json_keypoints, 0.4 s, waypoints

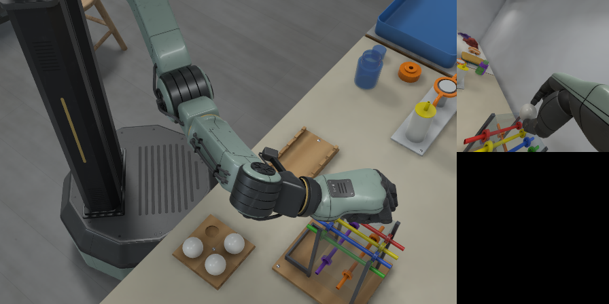R 519 -631 1018, 50 1 -87, 87 1 50, 22, tips 19 28 148, 20 84 150, 8 53 80, -13 50 72. Base. Camera 217 -1129 1903, 5 59 -80, 100 -9 -1
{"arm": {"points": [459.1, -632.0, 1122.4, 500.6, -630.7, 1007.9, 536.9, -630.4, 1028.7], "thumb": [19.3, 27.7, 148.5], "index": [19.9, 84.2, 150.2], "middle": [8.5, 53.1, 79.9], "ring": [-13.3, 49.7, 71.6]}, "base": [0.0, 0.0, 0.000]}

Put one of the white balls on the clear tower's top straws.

{"arm": {"points": [462.5, -634.2, 1120.0, 511.2, -634.5, 1009.5, 534.0, -634.3, 1022.7], "thumb": [19.5, 33.3, 147.6], "index": [20.6, 79.2, 149.5], "middle": [8.5, 53.1, 79.8], "ring": [-13.2, 49.8, 71.5]}, "base": [0.1, 0.0, 0.000]}
